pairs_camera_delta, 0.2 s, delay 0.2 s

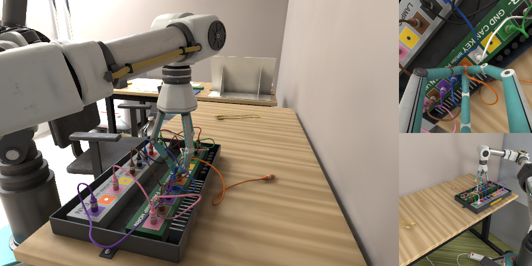R -49 84 558, -1 93 36, 100 0 2, 3, tips 0 -7 198, 7 6 198, -6 4 198. Base. Camera 346, 2 -93 -36

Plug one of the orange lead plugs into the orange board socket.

position x=+1 y=-4 z=-2 rotation rx=-0.1 ry=-0.2 rz=+0.5 grip=+21 thumb thumb_x=+0 thumb_y=-11 thumb_z=+2 index index_x=+9 index_y=+4 index_z=+2 middle middle_x=-10 middle_y=+5 middle_z=+2 | base forward=+0 left=+0 turn_left=+0.0
